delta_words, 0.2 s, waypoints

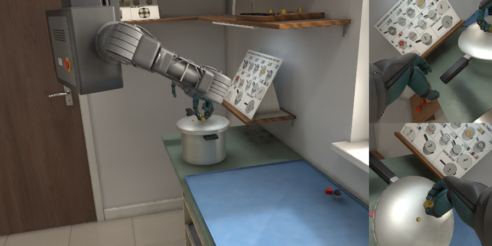R 55 488 1602, -2 100 0, 90 2 44, 18, tips 12 29 124, 24 62 125, 6 62 124, -10 43 56. L -36 442 1866, 1 100 1, -100 1 -4, 60, tips 15 -9 124, 21 -84 125, 4 -84 125, -12 -85 122. Base. Camera 687, -2 31 95, 100 6 0

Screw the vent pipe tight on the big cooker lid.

R right 2 down 1 away 1 cw 25 tipright 1 close 15t506520494i499493498m500496499r500500500 L right 1 away 1 close 1t500500500i500499500m500500500r500500499 B500500500
